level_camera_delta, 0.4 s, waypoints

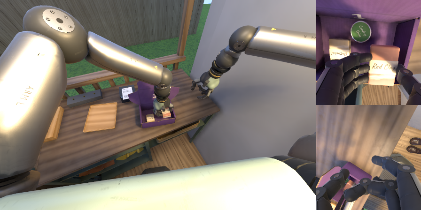R 244 453 429, -13 98 12, 72 18 -67, 6, tips 0 -45 145, 23 15 147, 0 -21 98, -23 14 147. L 23 560 367, 1 99 10, 98 -3 19, 46, tips 0 59 145, 23 -3 140, 0 -5 141, -23 -4 141. Base. Head -7 53. Camera 657, 0 80 60, 100 0 0

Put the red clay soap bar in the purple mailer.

R499501500500499500500t500500500i500500499m500499501r500499500 L494545500500500500485t500474501i500510494m500513493r500513493 B500500500 E499501
